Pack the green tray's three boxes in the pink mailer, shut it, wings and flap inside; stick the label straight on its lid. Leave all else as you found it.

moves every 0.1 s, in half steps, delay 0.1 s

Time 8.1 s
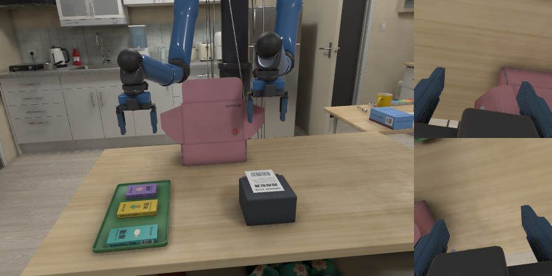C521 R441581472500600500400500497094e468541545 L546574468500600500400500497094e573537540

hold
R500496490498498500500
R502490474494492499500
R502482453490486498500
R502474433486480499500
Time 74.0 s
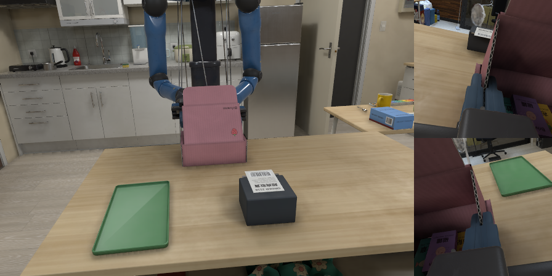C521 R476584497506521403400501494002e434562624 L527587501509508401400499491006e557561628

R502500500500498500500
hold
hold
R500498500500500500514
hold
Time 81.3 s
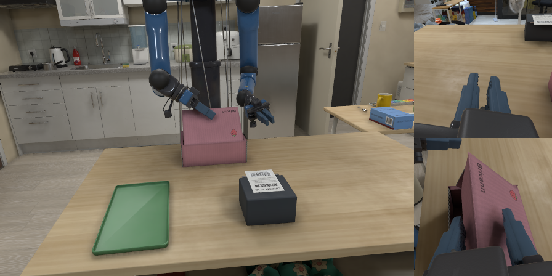C521 R503578499580558488508470405049e444558584 L560588508534519408408528472014e552559638

R500532510469500499500 L561504411517490479500
R500528510478500499517 L559498410519494478500
R498520510496500499500 L559490410520500476500
R500512510514500501500 L558484412522504474500
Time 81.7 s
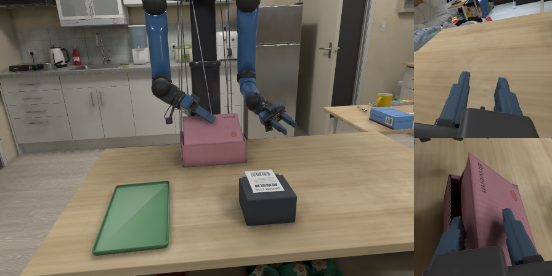C521 R503584502581553475507449415050e443561595 L574589489544523413417547470034e548563618

R499508512526500504500 L558482414524506475500
R499508516534500503500 L556480414524508475500
R499506512538500504500 L549482419524510475500
R499510512538498504500 L537490424526512475500
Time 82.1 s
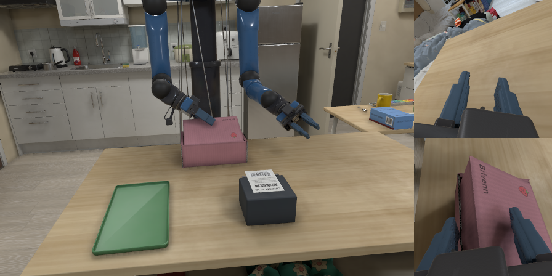C521 R503586505581558486508467406066e444560591 L589585467545530416428568486034e551561593

R500514510536498504500 L514506436526514475500
R498520508534500503500 L491520449526514477500
R499520504528500502500 L465536464525516479500
R500518502520500500500 L444546473525520481500
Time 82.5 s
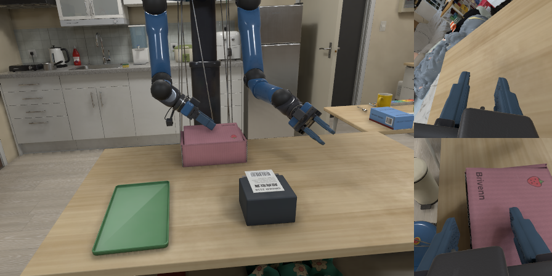C521 R502590507579561502509493401066e444558583 L590587454543538418442581507034e553558580

R500512502512500501500 L431544477522524482500
L429534478518526483500
L433516477511530488500
L438502476504534491500
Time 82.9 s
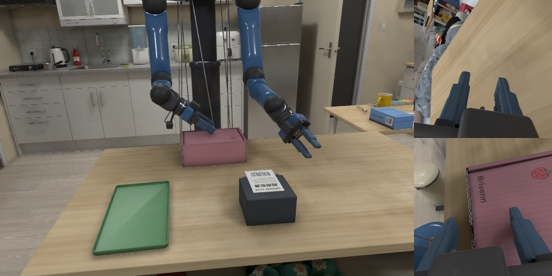C521 R502592507579561507509500400066e445558582 L578596449535545418455585527034e551556576

L440488475500536492500
L444482475498536491500
L446480476495536493500
L444480475497536493500
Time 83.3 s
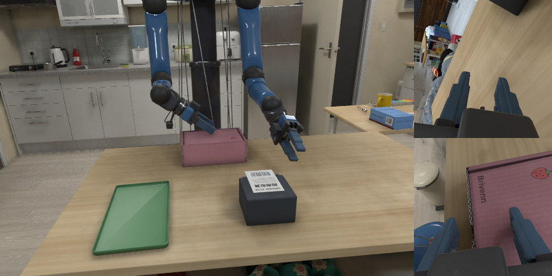C521 R502592507579561507509500400066e445558582 L564594444516544412470587538034e550555575

L434480475498534489500
L420482472499530487500
L411488474503516484500
L410496480506502481500
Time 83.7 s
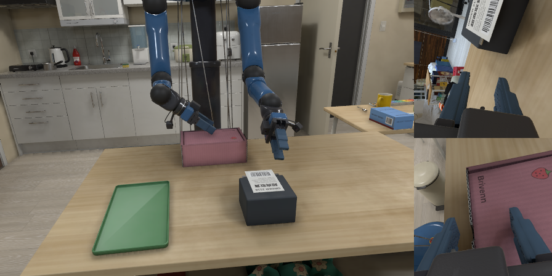C521 R502592507579561507509500400066e445558582 L550590438496542409486590542034e549554570

L425500486508494483500
L447500490505490487500
L473500494502492492500
hold
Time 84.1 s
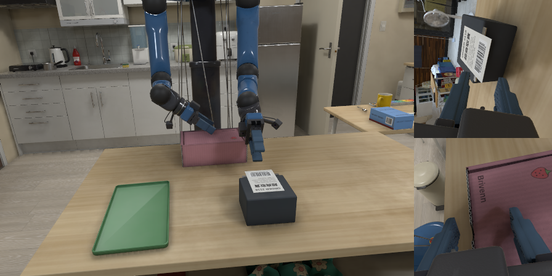C521 R502592507579561507509500400066e445558582 L533590435504547412496588546034e542550565

hold
hold
R500482500 L501508484502500500500
R495462497500500502460 L501516466
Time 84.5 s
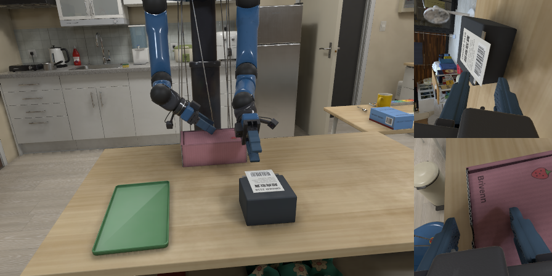C521 R502591507579561507509500400066e445558582 L533590434506547412497588547034e541549562

R477452476499500506460 L501514459500498500500
R456452458499500512460 L502512462
R439462444499498516460 L501506466
R430474436498498518460 L502502474
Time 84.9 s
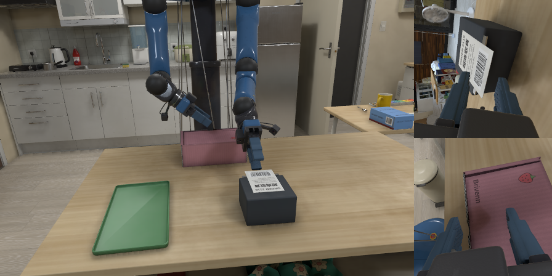C521 R496581500575566506509500400043e444554573 L533593425507547412496588547034e540540551

R427482433498500520464 L499500485
R430484437498500520500
R445486453499498516500
R462488467499500512500
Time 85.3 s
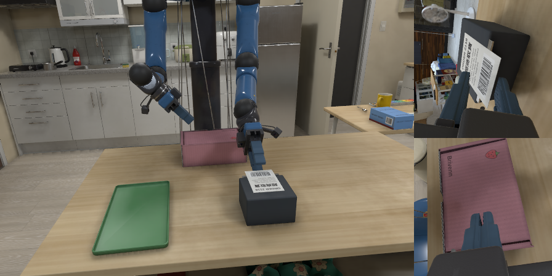C521 R482578488566575506509500400000e441548563 L533593422507547412496588547034e539537548

R481494484
hold
hold
L500500500500500500466
